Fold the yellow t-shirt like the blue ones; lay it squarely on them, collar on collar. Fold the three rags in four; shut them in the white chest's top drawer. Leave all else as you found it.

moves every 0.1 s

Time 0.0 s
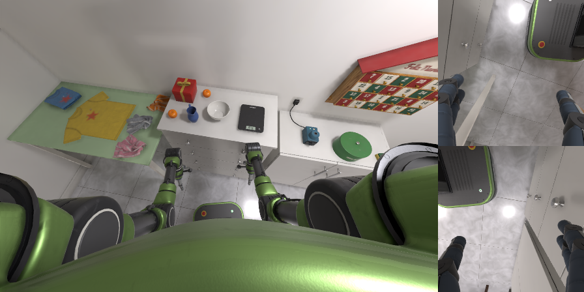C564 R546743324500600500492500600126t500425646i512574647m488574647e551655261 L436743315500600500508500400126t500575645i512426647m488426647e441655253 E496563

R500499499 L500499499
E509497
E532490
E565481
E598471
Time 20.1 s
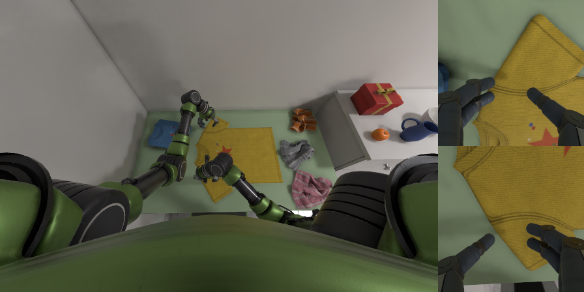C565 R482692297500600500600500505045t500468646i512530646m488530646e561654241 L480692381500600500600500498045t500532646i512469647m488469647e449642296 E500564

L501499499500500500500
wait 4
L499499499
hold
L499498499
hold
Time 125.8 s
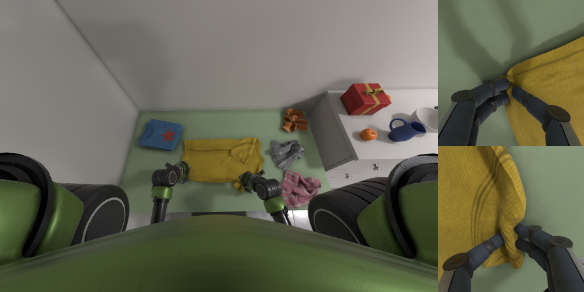C564 R533702291499600501564501423013t500483646i512513647m488512647e568636195 L451702303500600500546500589001t500509646i512490646m488492647e441642202 E500564

Rt500505500i500494500m500495500 Lt500495500i500504501m500506500
Rt500506500i500494500m500495500 L500502499t500500499i500505500m500507499
Rt500500499i500494500m500494500 Lt500500499i500506499
R501503499t500499500i500494500m500494500 Li500507499
Ri500493499m500494500
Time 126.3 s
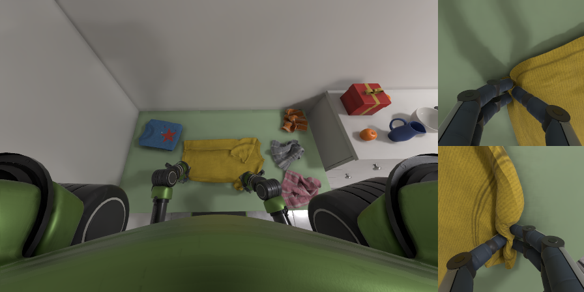C564 R533702291500600501564501423003t500486645i512506648m488505647e568636195 L451702303500600500546500589000t500510646i512495647m488496648e441642202 E500564

Rt500503499i500496498m500497498 Li500503500m500503499
Rt500511496i500491495m500492496 L500502501t500491496i500506497m500509496
Rt500518492i500486492m500487492 Lt500484492i500511494m500514493
Rt500520491i500485492m500486492 Lt500479489i500515492m500518491
L500502500
Rm500486493
hold
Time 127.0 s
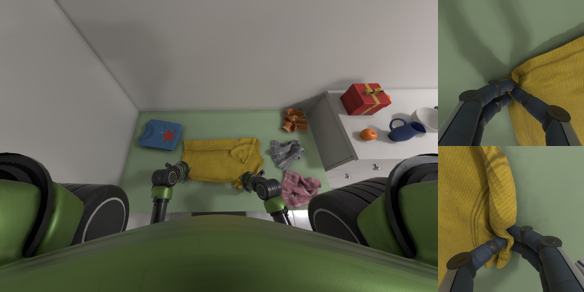C564 R533702291500600501564501423000t500488644i512503646m488503646e567636195 L451702303500600500546500589000t500509645i512496646m488497647e441642202 E500564

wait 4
R500500500 L500501501
R500497500 L500499501
R500492501498501500500 L499495501499500500500
R500488502498501499500 L499492501
R500484504497501499500 L499490501498500500500
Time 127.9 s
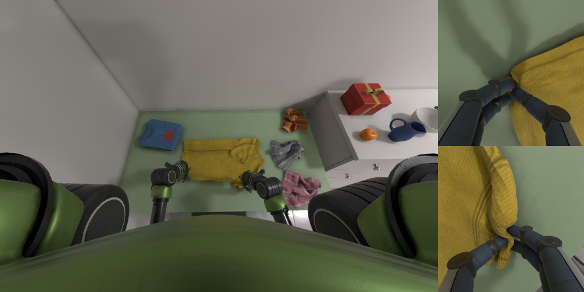C564 R534699291500600499563499422000t500488644i512503646m488503646e567636195 L451700303500600499546501589000t500509645i512496646m488497647e441642202 E500564

R500483505 L499490502498500500500
R500482507497501500500 L499490502497500500500
R500482508497501500500 L499491502497500500500
R501482509497501500500 L500492503497500500500
R501482511497500500500 L500492504497500500500
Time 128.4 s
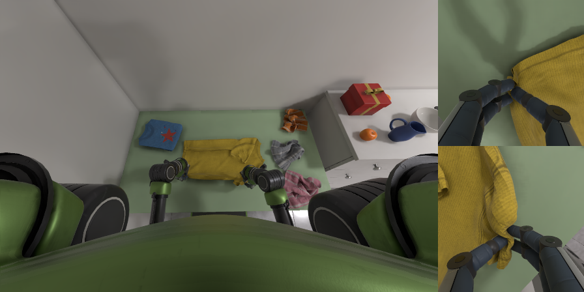C564 R534691294500600494562495422000t500488644i512503646m488503646e565640199 L451696304500600495546505589000t500509645i512496646m488497647e441644205 E500564

R501482512496500500500 L500492505497500500500
R500482514496500500500 L499493505496500500500
R500483515497501500500 L499493505
R500485516497501500500 L499494505497500500500
R500487516497501499500 L499495506497500500500
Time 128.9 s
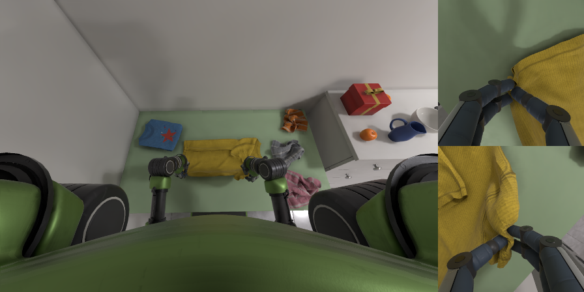C564 R534683300500599489561491422000t500488644i512503646m488503646e560646209 L450693306500599490546509588000t500509645i512496646m488497647e442646210 E500564

R500490517497500499500 L499497506496500500500
R501494517497500500500 L500498506496500500500
R501497517496501500500 L500498506497500500500
R501499517496501500500 L500499505496500500500
R500499518496501500500 L499500506496500500500
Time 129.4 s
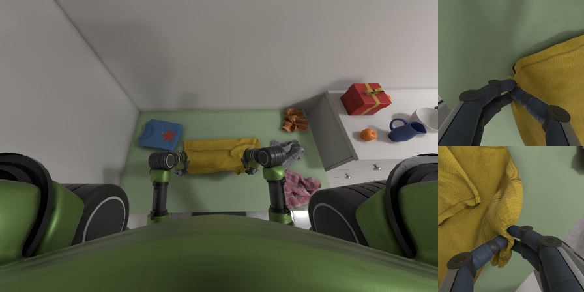C564 R534681308501599484561487422000t500488644i512503646m488503646e557651221 L450692308500599484546514588000t500509645i512496646m488497647e442649216 E500564

R500500519496501500500 L499500506496500500500
R500500521496501499500 L500500507496500500500
R500500521496501499500 L500500507496500500500
R500500521496501500500 L500500507496500500500
R500500521496501500500 L499500507496500500500
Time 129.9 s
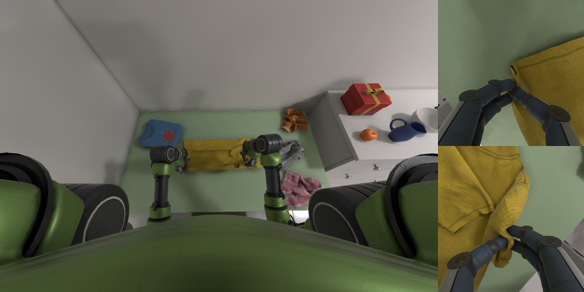C564 R534681316501598478559482422000t500488644i512503646m488503646e554654235 L450692311500598478546519587000t500509645i512496646m488497647e442652223 E500564

R500501520496501500500 L500499507496500500500
R500501519496501500500 L500500507496500500500
R500501518496501500500 L500500507496500500500
R500502517496501499500 L499500507496500500500
R500504517496501499500 L499501507496500500500
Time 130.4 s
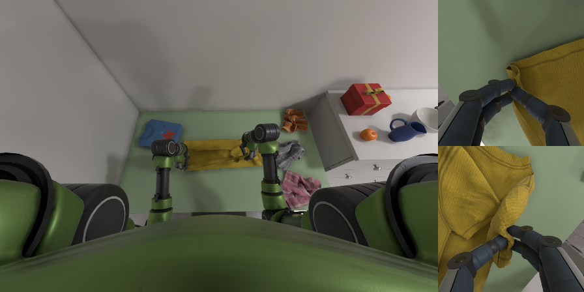C564 R534682325501596470558475422000t500488644i512503646m488503646e553655247 L450692315500596471546525585000t500509645i512496646m488497647e442653231 E500564

R500507517496501499500 L499502507496500500500
R500510517496501500500 L500503507495500500500
R501512515496502500500 L500505507495500500500
R501514514496502500500 L500505507496500500500
R500515514497501499500 L499506507496500500500
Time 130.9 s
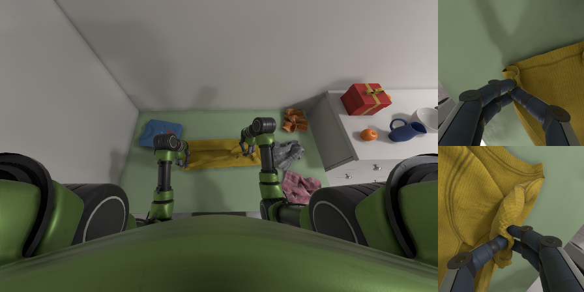C565 R534687333500593464556470423000t500489644i512503646m488503646e552655256 L450694318501594465546531583000t500509645i512496646m488497647e442655238 E500564

R500516513497501499500 L499506507496500500500
R500516511497501499500 L500507506496500500500
R500516509496501500500 L500507506497500500500
R500515507497500500500 L500508504497500500500
R500513505498500500500 L500507504498500500500
